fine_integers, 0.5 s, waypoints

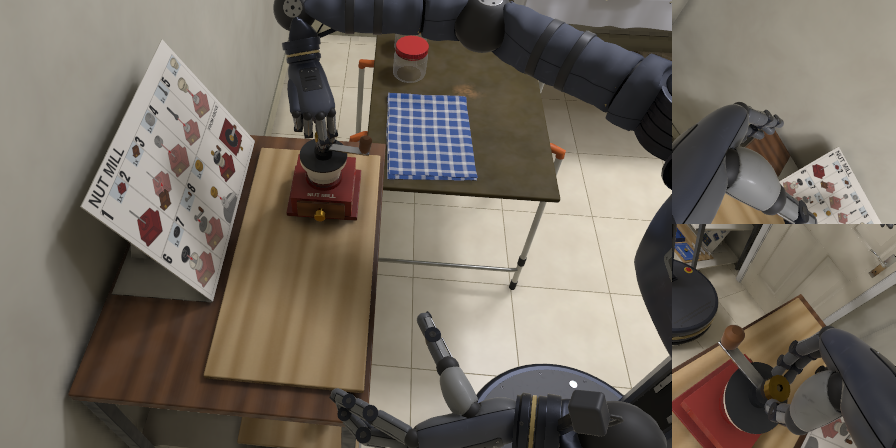R 576 -419 188, 0 0 -100, -19 98 0, 24, tips 15 25 124, 24 64 125, 7 64 125, -10 40 66, -21 39 59. L 535 101 362, 54 -84 -9, -79 -54 29, 96, tips 15 12 123, 21 -106 124, 4 -106 125, -13 -107 122, -28 -104 102. Base. Camera 598 330 900, -4 -60 -80, -100 7 -1
57578,-41866,18839,2921,-31273,19,2387,1520,2493,12418,2379,6366,12548,664,6395,12490,-999,4023,6559,-2124,3878,5907,53515,10146,36182,17440,-6436,13609,9600,1504,1197,12309,2112,-10565,12424,398,-10619,12530,-1256,-10690,12154,-2816,-10437,10222,0,0,0

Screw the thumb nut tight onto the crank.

57492,-42038,18937,-11997,-29023,43,654,1675,4343,11918,2210,5291,12226,569,5638,12169,-988,3985,6051,-2082,3957,5414,53453,9987,36246,17439,-6446,13620,9600,1503,1196,12310,2112,-10563,12425,398,-10616,12531,-1257,-10691,12154,-2816,-10435,10223,5,1,0
